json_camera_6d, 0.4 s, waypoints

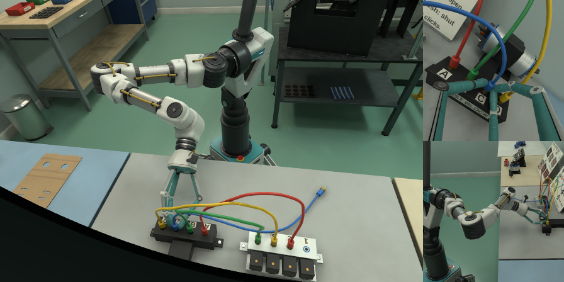R -104 223 702, -13 95 -30, -99 -11 7, 11, tips 0 -19 199, 1 6 195, -9 5 198. Base. Camera 712, -8 -71 -70
{"arm": {"position": [-0.104, 0.223, 0.702], "rotation": [-0.034, -0.302, -0.953, -0.991, -0.112, 0.071], "gripper": 0.011, "thumb": [0.000, -0.019, 0.199], "index": [0.001, 0.006, 0.195], "middle": [-0.009, 0.005, 0.198]}, "base": [0.000, 0.000, 0.000]}

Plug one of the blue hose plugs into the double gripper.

{"arm": {"position": [-0.104, 0.221, 0.703], "rotation": [-0.035, -0.302, -0.953, -0.991, -0.113, 0.072], "gripper": 0.011, "thumb": [0.000, -0.019, 0.198], "index": [0.002, 0.007, 0.195], "middle": [-0.009, 0.006, 0.198]}, "base": [0.000, 0.000, 0.000]}
